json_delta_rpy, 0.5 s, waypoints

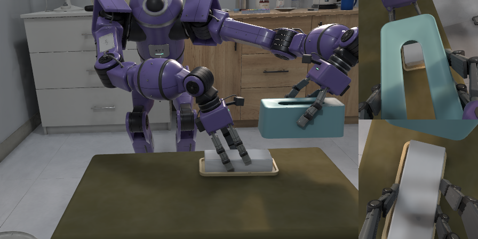R 732 246 47, 2 42 -91, 100 -4 0, 72. L 726 422 162, -2 -59 -81, -100 3 0, 99. Camera 1707 94 512, -94 -1 -34, 0 100 -4

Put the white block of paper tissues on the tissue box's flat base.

{"right": {"position": {"x": 0.2, "y": -0.5, "z": -0.5}, "rotation": {"roll": 0.0, "pitch": 0.0, "yaw": -0.1}, "grip": 0.81}, "left": {"position": {"x": 0.0, "y": 0.2, "z": -0.1}, "grip": 0.64}}
